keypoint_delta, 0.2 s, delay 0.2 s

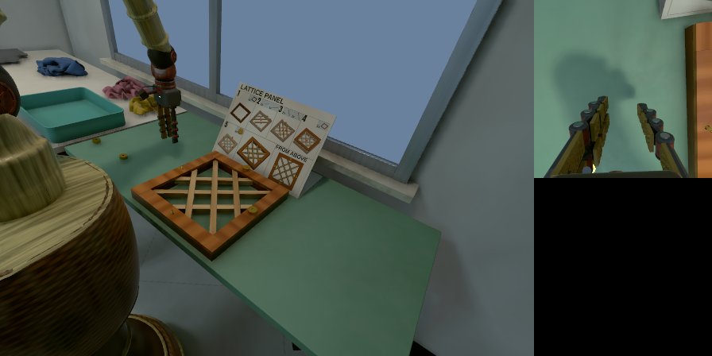R -304 478 902, 1 100 0, 74 0 -68, 41. Base. Camera 567, 7 57 82, 99 -12 0

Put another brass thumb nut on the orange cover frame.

R386504513481499462513500536 B500500500
